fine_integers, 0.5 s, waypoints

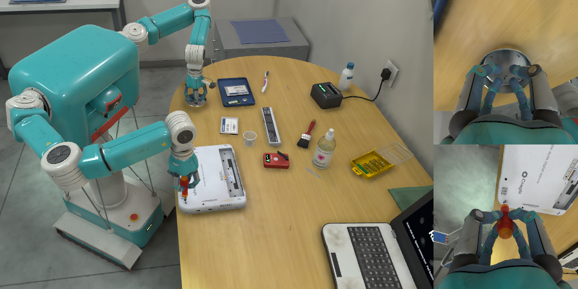R 567 -202 876, 2 0 -100, 100 1 2, 17, tips 0 -16 121, 14 0 122, 0 14 122, -16 0 122. L 332 292 775, 0 0 -100, 58 -82 0, 22, tips 0 17 123, 18 0 123, 0 -18 123, -18 0 123. Base. Camera 921 -764 1674, -30 65 -69, 90 44 3
56735,-20228,87621,22052,22215,205,1659,0,-1553,12135,1397,0,12202,0,1446,12202,-1616,0,12191,33211,29236,77495,-29938,-9482,47,2194,0,1749,12281,1780,0,12302,0,-1785,12343,-1758,0,12336,0,0,0

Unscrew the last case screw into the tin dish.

56971,-20460,87629,30606,6407,11,187,0,1347,9932,-2503,800,8602,500,-2554,8502,2285,800,8690,33248,29237,77510,-29937,-9479,42,2175,0,1695,12283,1792,0,12299,0,-1797,12340,-1770,0,12333,1,0,-1
